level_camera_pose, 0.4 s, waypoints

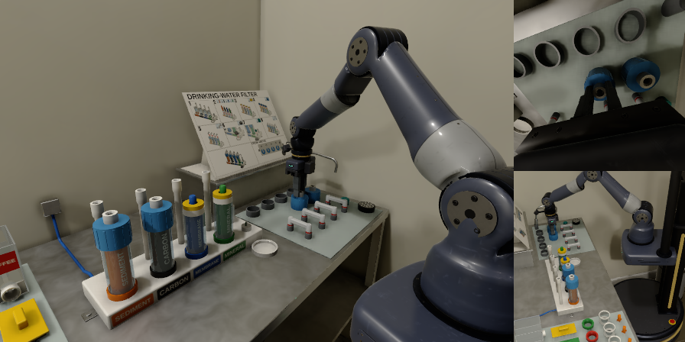R 149 362 892, 0 100 0, 67 0 74, 23. Base. Camera 418, 0 31 95, 100 -1 0
R537590473500600500567500574023 B500500500

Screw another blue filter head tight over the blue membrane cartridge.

R535586470500600500561500579000
